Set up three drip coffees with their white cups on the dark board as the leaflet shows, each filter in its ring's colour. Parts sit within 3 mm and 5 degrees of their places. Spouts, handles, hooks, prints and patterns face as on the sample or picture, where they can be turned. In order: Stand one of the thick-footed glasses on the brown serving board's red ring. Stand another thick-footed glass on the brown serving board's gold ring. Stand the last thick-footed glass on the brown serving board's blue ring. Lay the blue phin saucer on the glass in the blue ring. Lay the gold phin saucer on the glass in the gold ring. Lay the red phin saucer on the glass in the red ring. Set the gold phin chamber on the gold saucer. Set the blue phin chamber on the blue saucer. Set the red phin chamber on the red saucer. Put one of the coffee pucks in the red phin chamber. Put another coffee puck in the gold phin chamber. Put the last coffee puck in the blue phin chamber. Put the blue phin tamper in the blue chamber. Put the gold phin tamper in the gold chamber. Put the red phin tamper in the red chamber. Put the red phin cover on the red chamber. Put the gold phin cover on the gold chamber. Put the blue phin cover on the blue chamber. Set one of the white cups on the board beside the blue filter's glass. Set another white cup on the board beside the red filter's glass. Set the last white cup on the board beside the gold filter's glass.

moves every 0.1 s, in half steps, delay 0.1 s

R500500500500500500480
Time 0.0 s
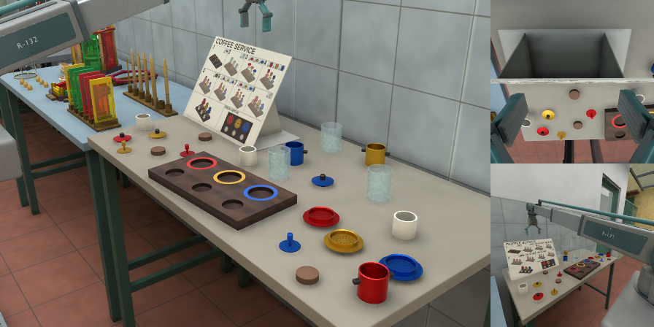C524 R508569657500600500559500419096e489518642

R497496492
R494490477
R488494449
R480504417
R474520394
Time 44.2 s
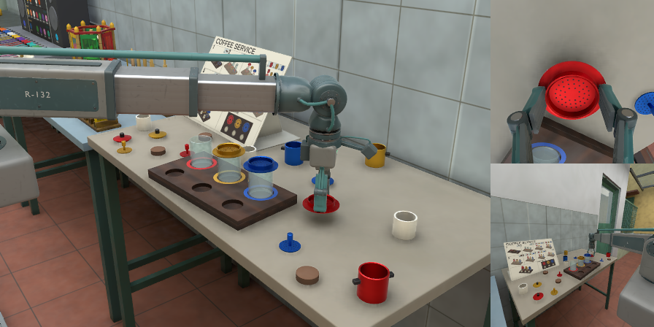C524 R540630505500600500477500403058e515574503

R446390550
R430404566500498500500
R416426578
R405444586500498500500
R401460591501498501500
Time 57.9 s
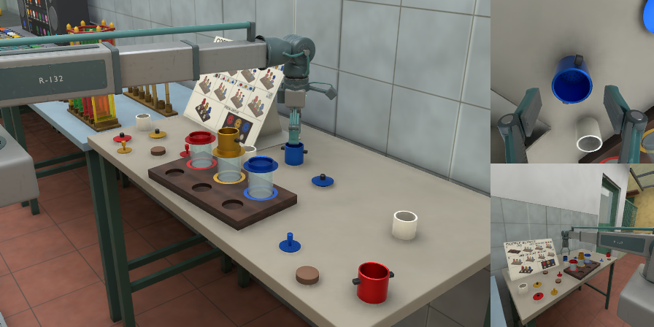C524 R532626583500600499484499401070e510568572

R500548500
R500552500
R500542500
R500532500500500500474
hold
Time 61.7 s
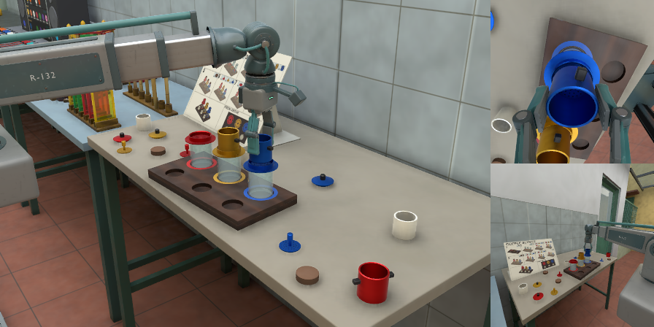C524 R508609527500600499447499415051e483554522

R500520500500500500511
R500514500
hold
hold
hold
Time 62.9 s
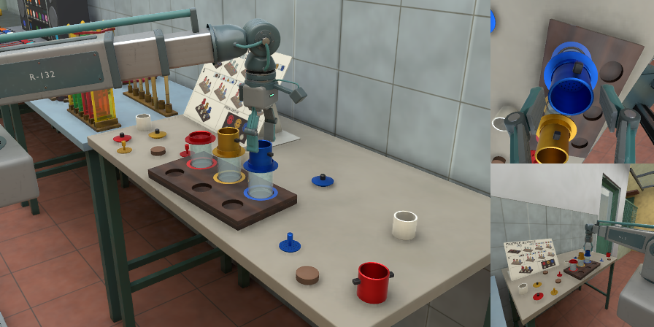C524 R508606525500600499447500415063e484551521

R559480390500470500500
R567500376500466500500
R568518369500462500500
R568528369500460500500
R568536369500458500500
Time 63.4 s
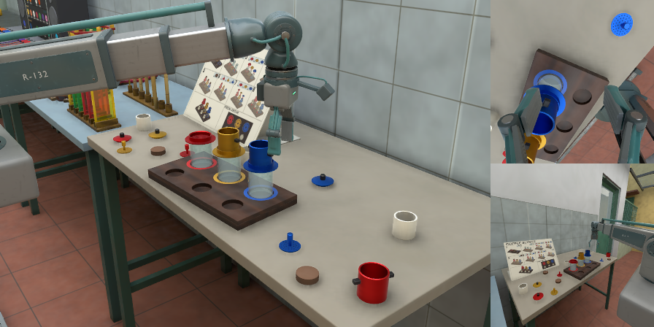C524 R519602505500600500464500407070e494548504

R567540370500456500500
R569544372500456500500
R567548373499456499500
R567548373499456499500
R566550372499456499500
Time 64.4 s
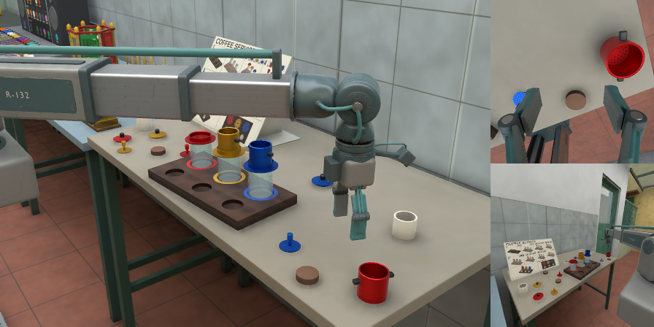C524 R546620453500600501522501402070e522563458

R537532427497482500500
R522520460
R511510480
hold
hold
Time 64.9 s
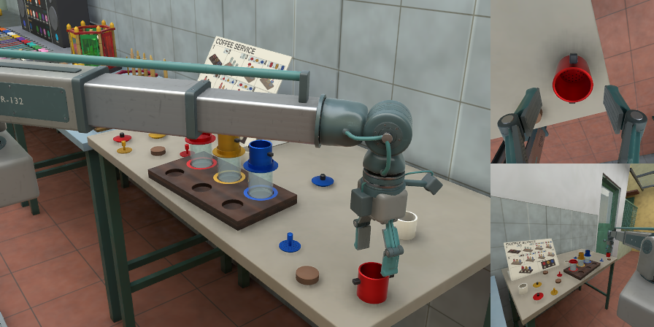C524 R553625439500600500534500406070e530568446

hold
R499516501
R500532503501500499500
R500548503
R501552501
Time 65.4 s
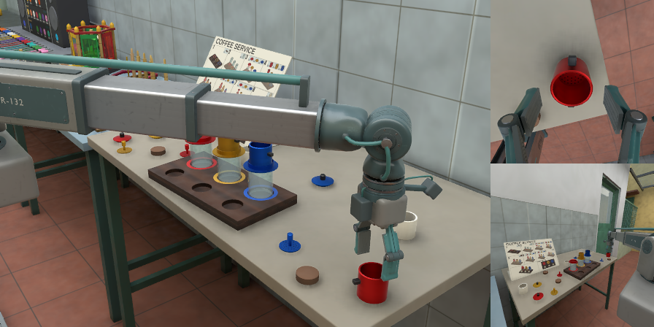C524 R553627439500600500534500406070e530570446

R500544500
R500532500500500500474
R500520500
hold
R500504500
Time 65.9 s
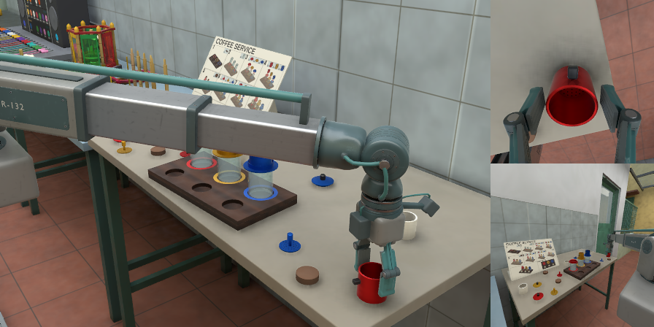C524 R554636439500600500534500406058e529577446

hold
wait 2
R500502500500500500490
hold
hold
R500486500
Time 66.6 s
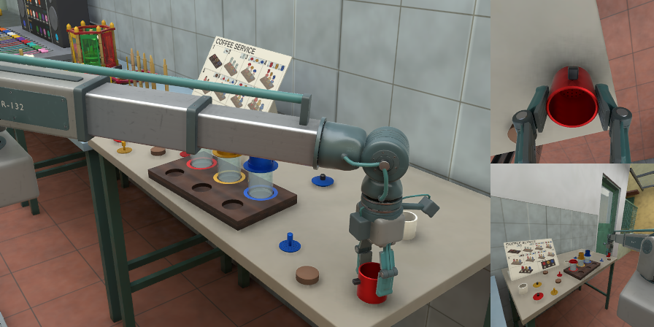C524 R554636439500600500534500406051e530577446

R497466503
R488434519500506500500
R475410537500512500500
R461400563500520500500
R448402583500524500500
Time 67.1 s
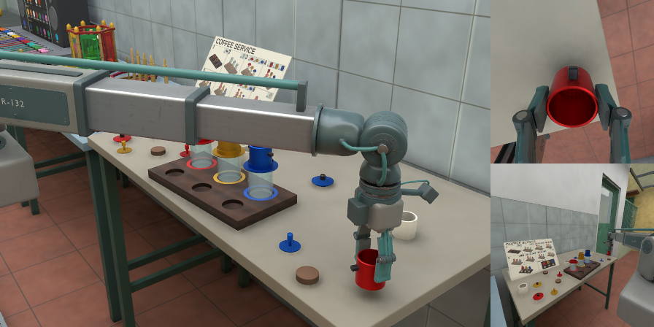C524 R553630441500600500533500406051e528570448

R437412597500526500500
R430424607500526500500
R427432613500528500500
R424440616500528500500
R423446620501530501500
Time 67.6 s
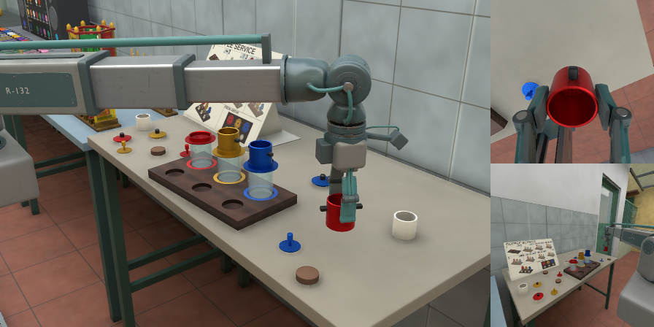C524 R542612458501600500517500401051e515555465

R423450620501530501500
R421454622501532501500
R421458622500532500500
R420460623500532500500
R420464623500532500500
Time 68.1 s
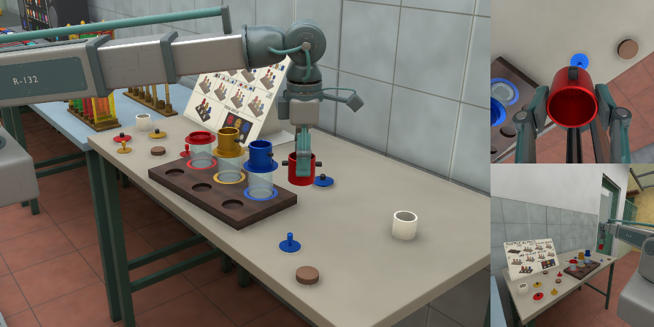C524 R525600485500600500493500400051e500546486

R420468623501532501500
R420470623501532501500
R419474624501532501500
R419476624501532501500
R417480626501532501500
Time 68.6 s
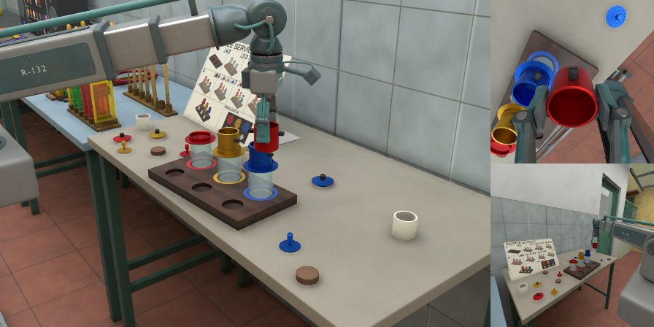C524 R511594507500600499474499404051e484541508

R419484627500532500500
R419488627501532499500
R419492627501530499500
R417500626501530501500
R417508626501528501500
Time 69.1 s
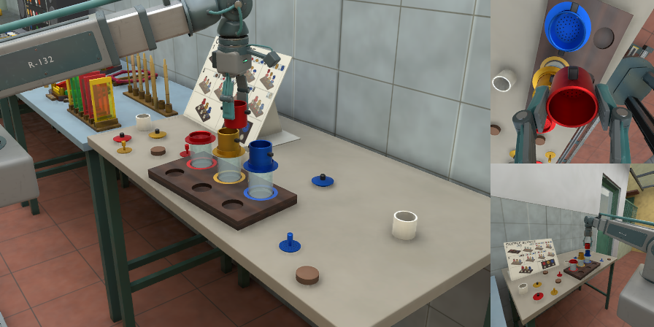C524 R493590535501600499451500413051e469539529

R419518624501528501500
R420530623501528501500
R426548614501526501500
R435564602501524501500
R455568573503518500500
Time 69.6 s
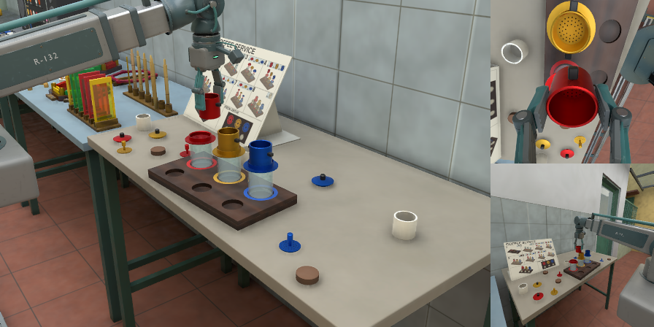C524 R477595560500600499435499424051e455542549

R471562544503512500500
R486542520
R494520509500502500500
hold
R500500500
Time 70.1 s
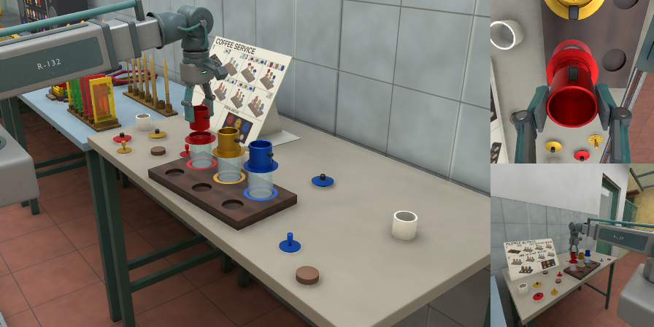C524 R470605570500600500429500430051e450551556

hold
hold
R500514500
R500526500
R500534500
R500530500
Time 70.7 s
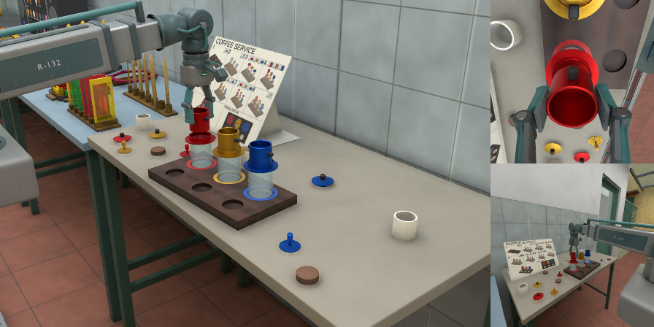C524 R470607570500600500429500430051e450553556

R500526500
R500520500500500500511
R500514500
hold
hold
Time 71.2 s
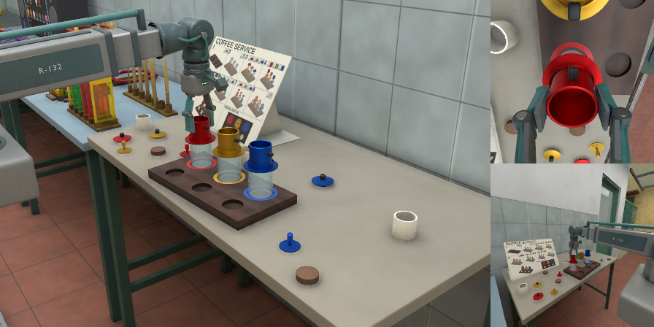C524 R470612570500600500429500430053e450557556

hold
hold
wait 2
R500484500
R499466501
R493442507500498500500
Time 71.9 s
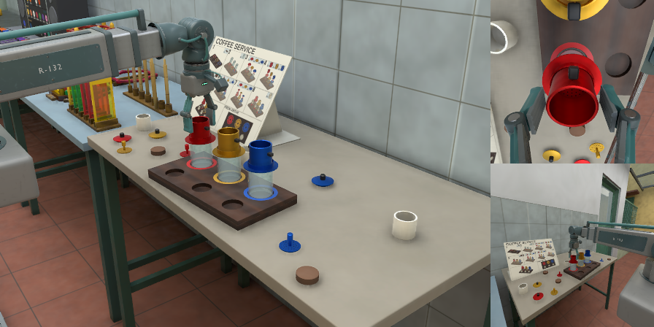C524 R470612570500600500429500430062e450557556

R485430516500494500496
R464444535500484500500
R442472555500474500500
R423510571500464500500
R415540579500456500500
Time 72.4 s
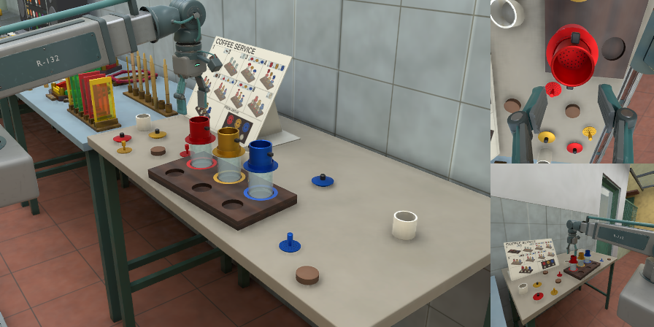C524 R464602576500600500436500423058e446548560

R415562579501452501500
R419576575501450501500
R422584572501450501500
R423588571501450501500
R426594568503452500500
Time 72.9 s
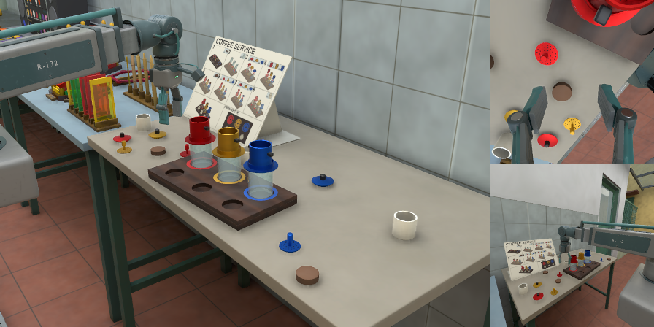C524 R448615591500600500464500407058e432558572

R432596562503456500500
R450588546501466499500
R468570530500478500500
R486544514
hold
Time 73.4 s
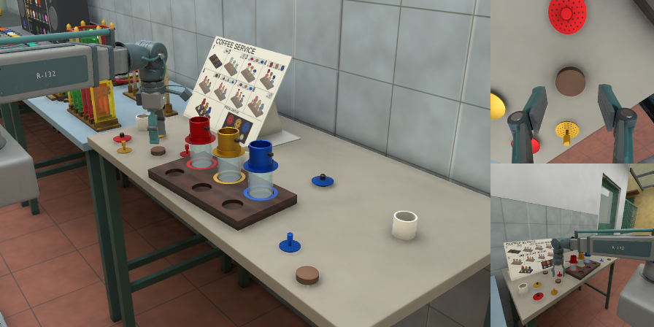C524 R437631601501600500488500401058e422572581

hold
hold
hold
R497516500
R497530500
R497536500
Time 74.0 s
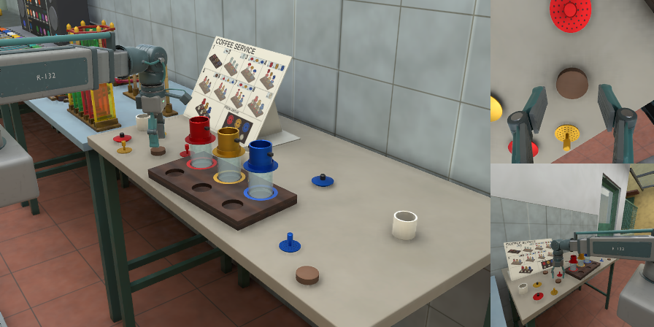C524 R437634602500600500490500401058e422575582

R500530500501500501480
R500520500
R500512500
hold
hold
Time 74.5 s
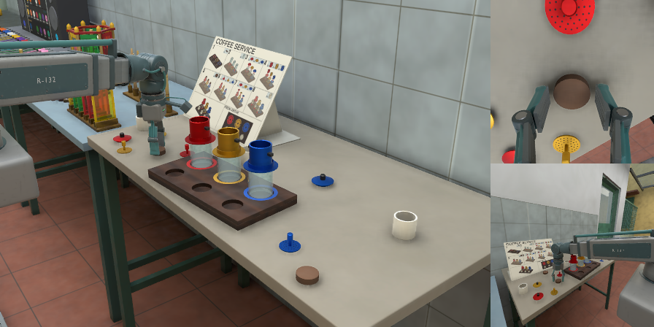C524 R436640602500600501490500401047e422579582

hold
hold
R500502500499500499496
hold
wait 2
R501486499
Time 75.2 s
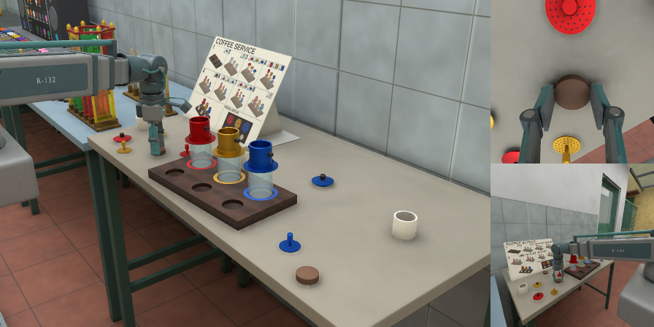C524 R436640602500600500490500401041e422579582

R503468497
R511436488
R522410477
R539394463
R553388451
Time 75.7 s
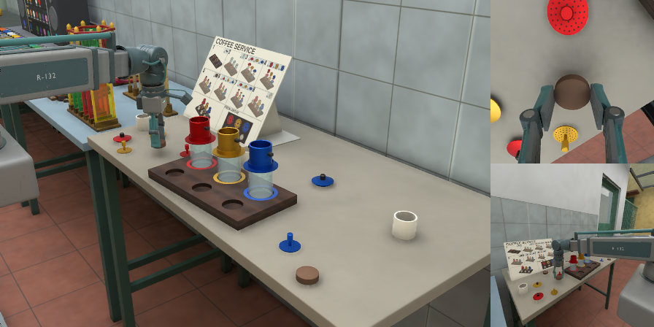C524 R437634601500600500490500401041e423573580

R563388441
R570392434
R574396429
R579400427
R584408422
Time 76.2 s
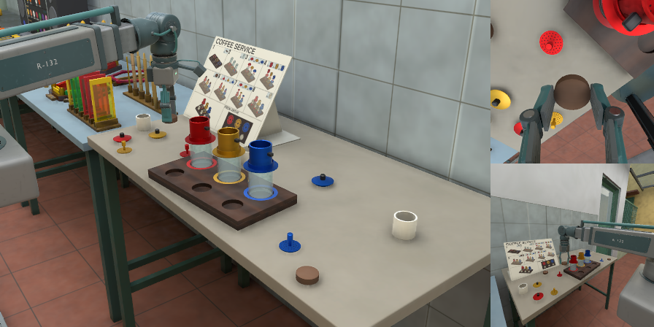C524 R450610589500600500490500401041e432555571

R586422419
R584450422
R575482431
R554512450
R533530468
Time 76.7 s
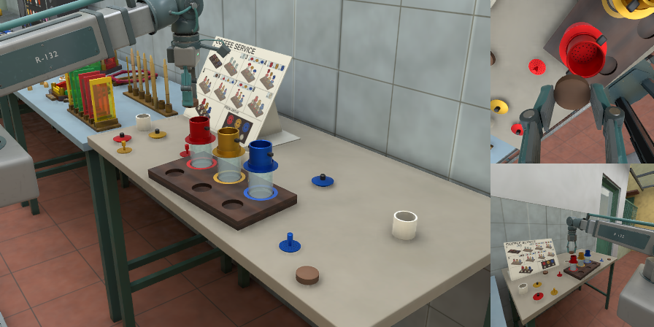C524 R466596574500600501490501401041e446544559

R515528484
hold
hold
R500502500
hold
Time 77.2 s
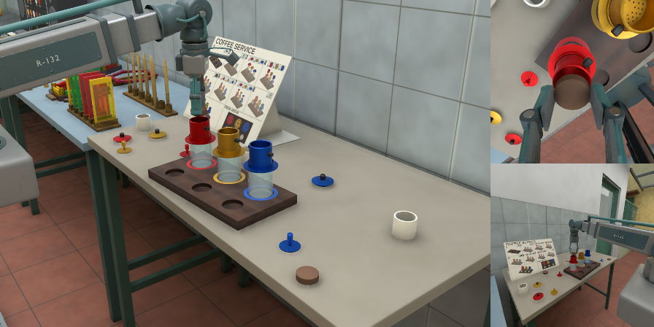C524 R470600570500600500490500401041e450547556

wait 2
R500510500
R500518500
R500524500
R500522500
R500520500
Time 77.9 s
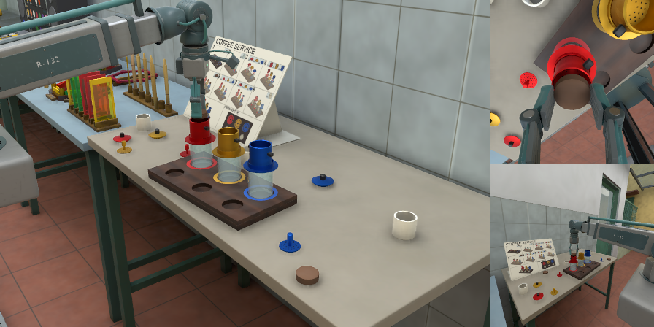C524 R470602570500600500490500401041e450549556

R500516500500500500510
R500512500500500500508
hold
hold
hold
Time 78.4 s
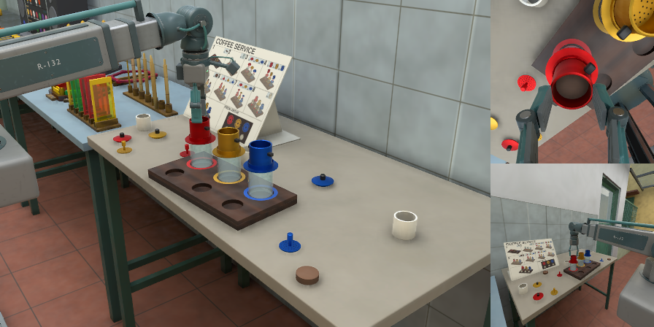C524 R470605570500600500490500401049e450551556

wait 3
R500482506
R499466516500498500509
R498458545500496500500
R497466575499492501500
R498488606499488501500
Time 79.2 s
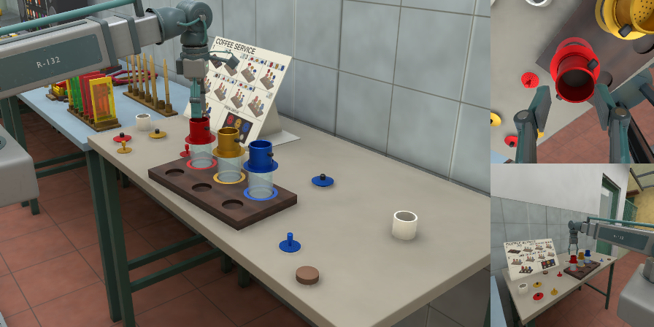C524 R470602572500600500490500400053e450548558

R496512625500484500500
R495536634500482500500
R495552634501482501500
R495564632501482501500
R495572629501482501500
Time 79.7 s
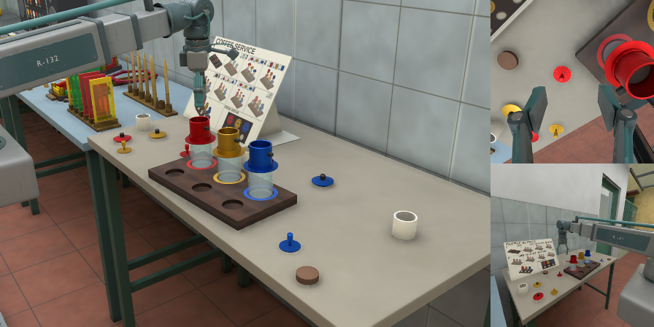C524 R470603593500600499499499400058e451550580

R495580623500482500500
R495588617500482500500
R496596605501482499500
R497600589503484500500
R495590562503488500500
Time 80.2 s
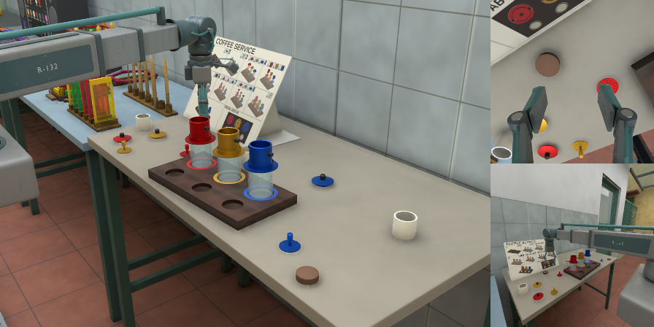C524 R469620620500600499513499401058e453563602

R498572537501492501500
R499546516
hold
hold
hold
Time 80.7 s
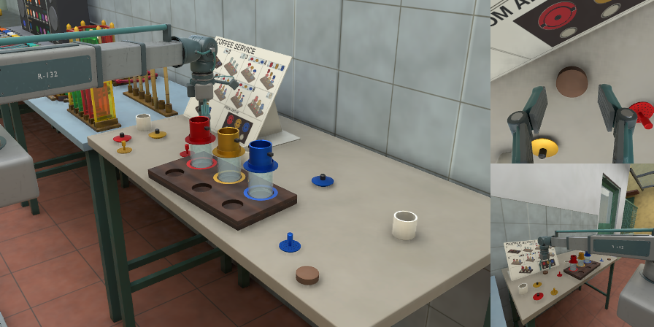C524 R468634628499600500519500402058e453575609

hold
R500514500501500499500
R500530500
R500536500
R500532500500500497480
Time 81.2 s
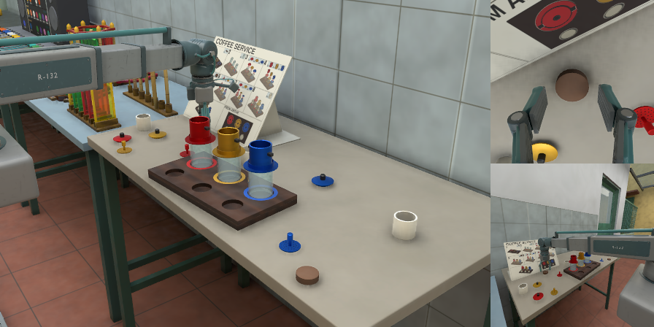C524 R468636628500600500519500402058e453576609

R500522500
hold
R500506500500500500500
hold
hold
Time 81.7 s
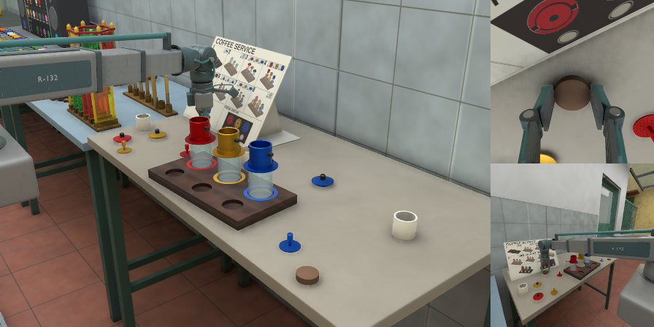C524 R468640628501600500519500402041e452580609

hold
R500502500500500500496
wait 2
R501486499
R506468494
R524444476
R540428453
R555422428
R562422410
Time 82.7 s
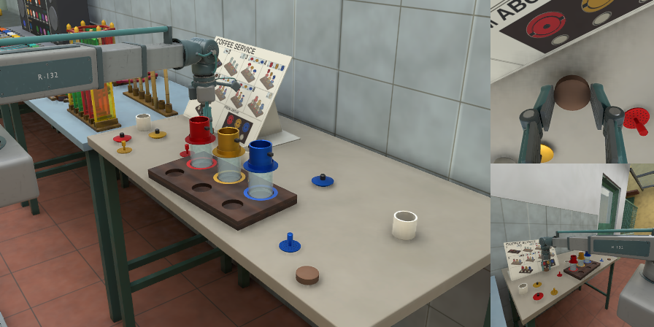C524 R471633626501600500519500402041e455574606

R562424396
R557426386
R553430382
R546432378499500501500
R542434376
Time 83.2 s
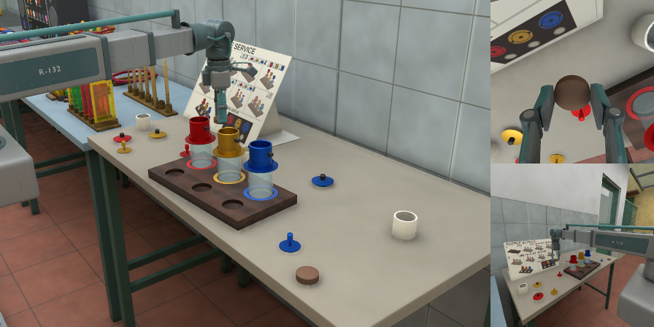C524 R483618605500600501519500402041e464561588

R536436374
R530438371
R523442367
R517446364
R510452363
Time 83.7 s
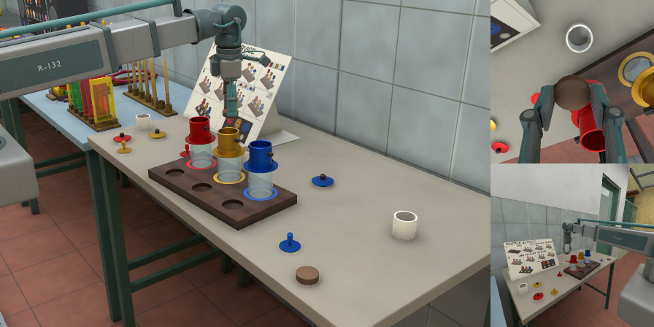C524 R490605580500600501519501402041e469550566

R502464363
R494480369
R488500394
R487514427
R491516461
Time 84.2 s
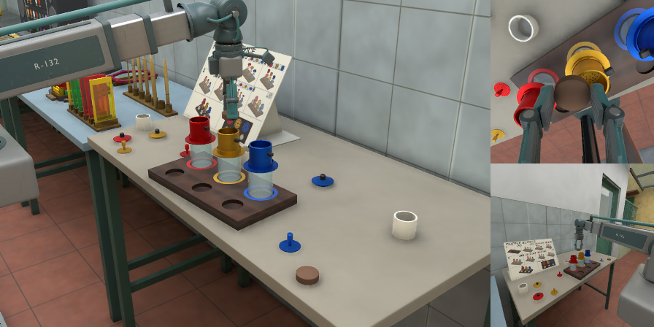C524 R490598553500600501519501402041e468545543

hold
R499504496
hold
hold
hold
R500510500
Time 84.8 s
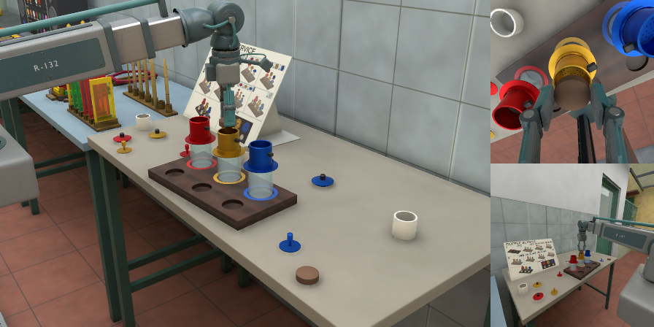C524 R489600548500600500519500402041e466547539

R500520500
R500524500
R500522500
R500520500
R500518500500500500510
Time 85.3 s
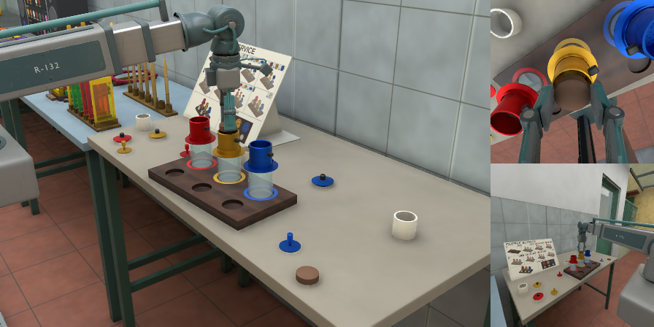C524 R489603548500600500519500402041e466549539

R500512500500500500508
hold
hold
hold
hold
R503484494
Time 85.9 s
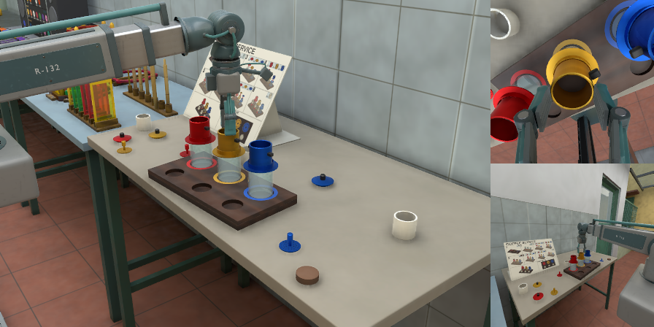C524 R489606548500600500519500402049e466551539

R505470483500500500509
R518458456
R530460426
R541470397
R546482380
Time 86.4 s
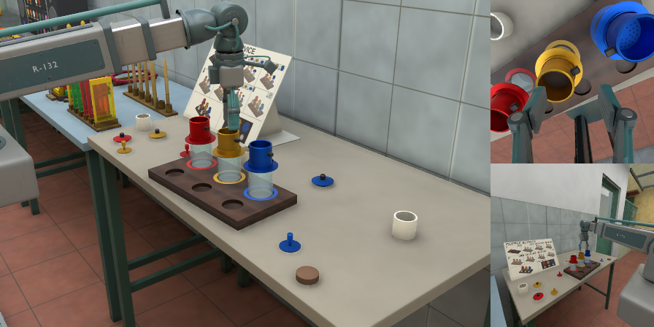C524 R492600541500600500519500402058e468547534

R549496372
R550506370
R552514369
R552518369
R550524370
